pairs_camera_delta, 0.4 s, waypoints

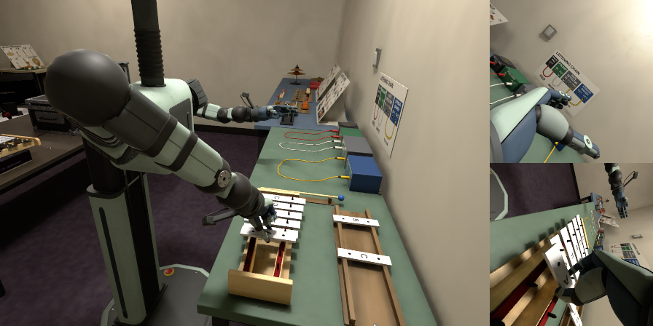R 56 168 692, 39 87 32, 21 -42 88, 15, tips 13 19 105, 13 57 105, 5 37 55, -9 35 49. L 153 -195 1080, 53 23 -82, -84 24 -48, 81, tips 13 10 103, 18 -89 104, 3 -89 105, -11 -90 102. Base. Camera 528, 2 -90 -43

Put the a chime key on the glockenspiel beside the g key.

R: position x=+0 y=+7 z=+4 grip=-15 thumb thumb_x=+1 thumb_y=+8 thumb_z=-2 index index_x=+0 index_y=-7 index_z=-1 middle middle_x=+0 middle_y=+0 middle_z=+0 ring ring_x=+0 ring_y=+0 ring_z=+0 | L: position x=+0 y=+0 z=+0 | base forward=+0 left=+0 turn_left=+0.0
